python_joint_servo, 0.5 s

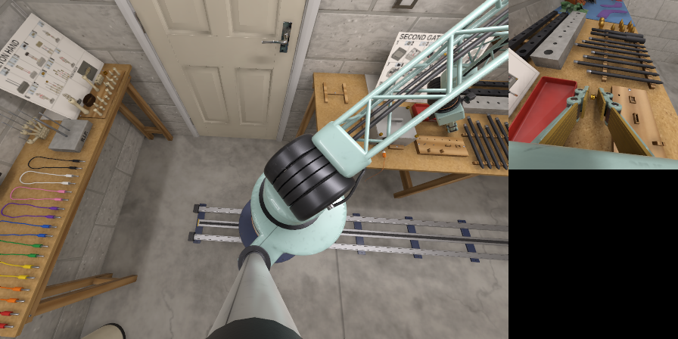R joints 101 61 106 -135 39 -12, -300 -901 854, -55 -51 -66, -68 73 0, 22. Torso joints 224. Base. Head -45 69. Camera 20 170 1627, 26 -26 -93, -71 -71 0
arm.servo_j([1.765, 1.071, 1.843, -2.360, 0.680, -0.208])
arm.gripper.move(0.022)
torso.move(0.224)
base.move(0.000, 0.000, 0.000)
head.move(-0.787, 1.199)

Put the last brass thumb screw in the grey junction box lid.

arm.servo_j([1.758, 1.048, 1.845, -2.304, 0.674, -0.206])
arm.gripper.move(0.038)
